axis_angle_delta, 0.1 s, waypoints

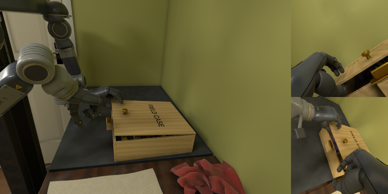R 374 -222 173, 0 0 -100, 50 86 0, 10, tips 15 29 124, 15 65 125, 7 43 74, -10 41 66, -22 39 60. L 418 21 124, 73 22 -65, -62 -19 -76, 24, tips 15 -27 124, 24 -66 125, 6 -66 125, -10 -40 66, -21 -39 59. Base. Camera 581 -658 469, -5 91 -40, 100 8 5

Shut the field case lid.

right position: 0.0 -0.1 0.0; gripper: 1.0; thumb: 0.0 0.0 0.0; index: 0.0 0.0 0.0; middle: 0.0 0.0 -0.1; ring: 0.0 0.0 0.0; little: 0.1 0.0 -0.1
left position: -0.5 -0.1 -0.5; rotation: 0.64 -0.77 0.02 0.5; gripper: 2.3; thumb: 0.0 -0.2 0.0; index: 0.0 0.0 0.0; middle: 0.0 0.0 0.0; ring: 0.0 0.0 0.1; little: -0.1 0.0 0.0
